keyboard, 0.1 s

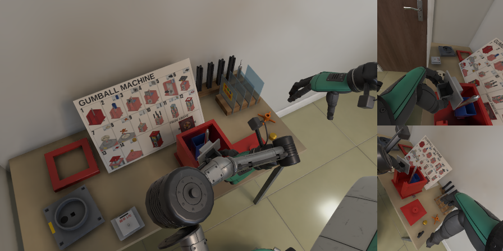R 358 608 474, -1 100 0, -82 -1 58, 96, tips 15 -12 123, 21 106 124, 4 106 125, -13 107 122, -28 104 102. L 85 723 362, -39 72 57, 73 -13 67, 36, tips 14 -19 125, 24 -70 125, 6 -69 125, -10 -43 56, -22 -41 51. Base. Camera 925, 1 83 56, 100 -1 0

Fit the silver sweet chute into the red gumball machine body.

L> d6 f4 w1 e3 j2 x15
